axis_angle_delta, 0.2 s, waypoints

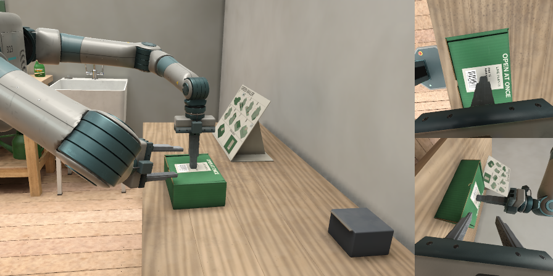R 559 -67 149, 80 56 -22, 20 9 98, 70. L 632 38 96, 0 0 -100, 100 3 0, 0. Base. Camera 440 -1060 542, 20 93 -30, 98 -20 5

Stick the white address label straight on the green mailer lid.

right position: 0.2 -1.5 0.3; rotation: -0.03 0.07 1.00 6.4
left position: -0.3 0.0 0.0; rotation: -0.17 0.98 -0.06 0.2; gripper: 0.0
base: 0.0 0.0 0.0
